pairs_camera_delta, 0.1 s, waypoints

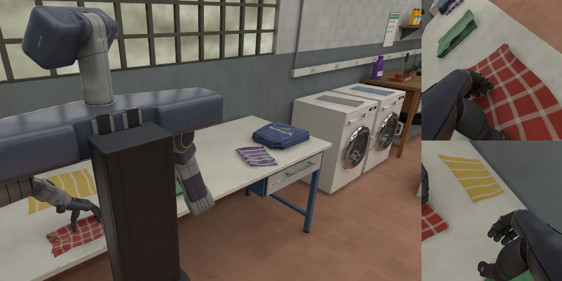R -315 143 1279, -8 90 44, -85 -29 45, 44, tips 15 17 124, 21 76 125, 4 76 125, -12 77 122, -27 79 109. L -515 347 1192, 0 91 40, -78 25 -57, 81, tips 15 1 125, 21 -95 126, 4 -95 125, -12 -95 122, -28 -96 107. Base. Camera 1611, 0 -92 -40

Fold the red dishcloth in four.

R: position x=+0 y=+0 z=+0 rotation rx=+0.0 ry=+0.4 rz=+0.2 grip=-1 thumb thumb_x=+0 thumb_y=+0 thumb_z=+0 index index_x=+0 index_y=+0 index_z=+0 middle middle_x=+0 middle_y=+0 middle_z=+0 ring ring_x=+0 ring_y=+0 ring_z=+0 little little_x=+0 little_y=+0 little_z=+0 | L: position x=+0 y=+6 z=+2 grip=-1 thumb thumb_x=+0 thumb_y=+0 thumb_z=+0 index index_x=+0 index_y=+0 index_z=+0 middle middle_x=+0 middle_y=+0 middle_z=+0 ring ring_x=+0 ring_y=+0 ring_z=+0 little little_x=+0 little_y=+0 little_z=+0 | base forward=+0 left=+1 turn_left=+0.0
